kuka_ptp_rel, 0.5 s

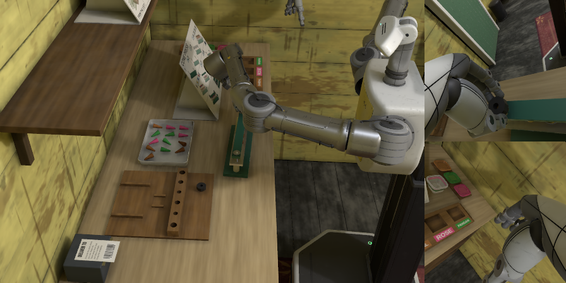R joints 71 134 -58 112 -93 85 -115, 347 -609 332, 0 0 -100, 42 -91 0, 104, tips 9 -10 133, 25 112 135, 7 113 135, -11 113 131. L joints 93 4 -66 62 122 -86 -76, 527 -223 121, 0 0 -100, 88 48 0, 25, tips 15 -30 134, 26 -70 135, 7 -72 135, -11 -46 60. Torso joints 643. Base. Camera 447 1370 1189, 10 -78 -61, -99 -12 0

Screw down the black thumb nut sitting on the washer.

R: PTP_REL {A1 0.01, A2 0.01, A3 0.21, A4 0.15, A5 0.01, A6 0.19, A7 0.13}
L: PTP_REL {A1 -0.32, A2 0.61, A3 -0.10, A4 1.07, A5 -0.08, A6 1.01, A7 1.82}
L: GRIP(27.3)
L: SET_thumb({thumb_x 0.1, thumb_y 14.1, thumb_z 3.2})
L: SET_index({index_x 1.0, index_y -8.0, index_z 1.6})
L: SET_middle({middle_x 0.9, middle_y -7.9, middle_z 2.1})
